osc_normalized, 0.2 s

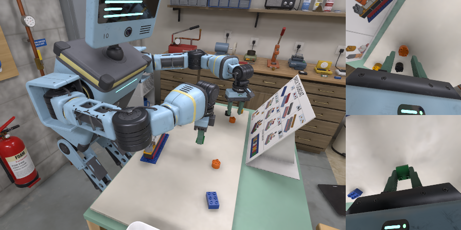R 529 -43 70, 0 -1 -100, -9 100 -1, 31. L 630 237 70, 0 0 -100, -89 -46 0, 44. Base. Camera 648 -690 571, -30 80 -52, 93 37 3

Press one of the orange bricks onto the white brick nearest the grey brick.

[-0.105, 0.013, 0.025, 0.010, 0.005, -0.229, 0.61, 0.000, 0.000, 0.000, 0.000, 0.000, 0.000, 0.20, 0.000, 0.000, 0.000]
